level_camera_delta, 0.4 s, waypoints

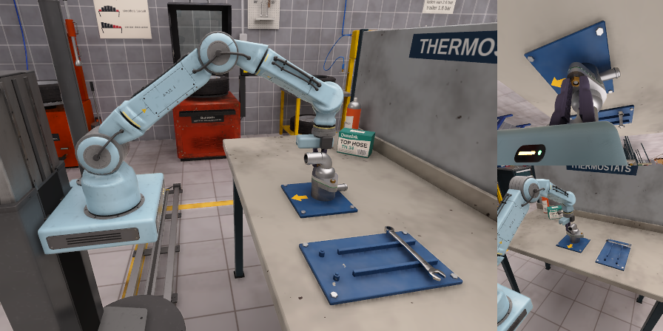R 223 342 831, 0 100 0, 100 0 5, 12. Base. Camera 440, 0 39 92, 100 0 0

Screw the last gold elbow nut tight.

R498501495500608501488 B500500500
